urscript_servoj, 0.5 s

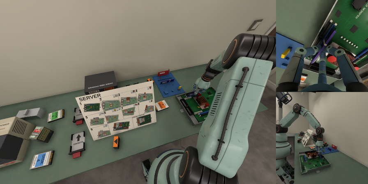R joints 43 42 90 6 44 132, 392 -384 51, -1 1 -100, -100 -2 1, 0, tips 0 -10 145, 4 5 145, -6 5 144. Torso joints 300. Base. Camera 43 190 695, 59 -17 -79, -27 -96 0
servoj([0.7554, 0.7391, 1.5654, 0.0970, 0.7755, 2.2961])
rq_move(255)
set_thumb([0.000, -0.010, 0.145])
set_index([0.004, 0.005, 0.145])
set_middle([-0.006, 0.005, 0.144])
set_torso([0.300])
set_base([0.000, 0.000, 0.0000])

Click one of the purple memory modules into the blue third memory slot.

servoj([0.7552, 0.7488, 1.5647, 0.0985, 0.7659, 2.2948])
rq_move(165)
set_thumb([0.000, 0.024, 0.116])
set_index([-0.034, -0.020, 0.098])
set_middle([0.030, -0.018, 0.100])
